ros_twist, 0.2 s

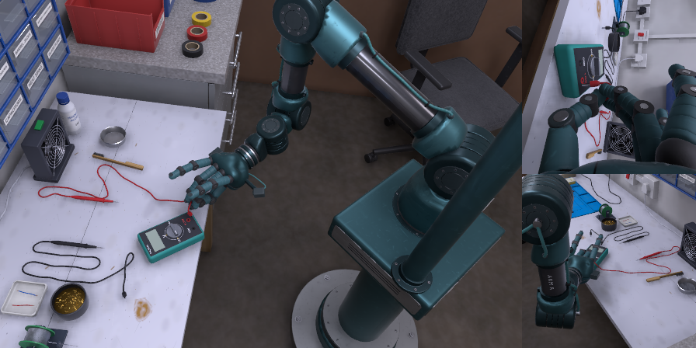R 369 446 826, -3 97 -25, 3 25 97, 0, tips 0 -13 144, 35 78 145, 12 -5 143, -12 -1 146, -35 78 145. Camera -127 763 1654, 43 -46 -77, -64 -76 9

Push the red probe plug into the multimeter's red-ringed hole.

twist: {linear: {x: -0.004, y: 0.026, z: 0.010}, angular: {x: 0.00, y: 0.00, z: 0.00}}
gripper: {position: 0.000}
thumb: {thumb_x: 0.000, thumb_y: 0.000, thumb_z: 0.000}
index: {index_x: 0.000, index_y: 0.000, index_z: 0.000}
middle: {middle_x: 0.000, middle_y: 0.000, middle_z: 0.000}
ring: {ring_x: 0.000, ring_y: 0.000, ring_z: 0.000}
little: {little_x: 0.000, little_y: 0.000, little_z: 0.000}
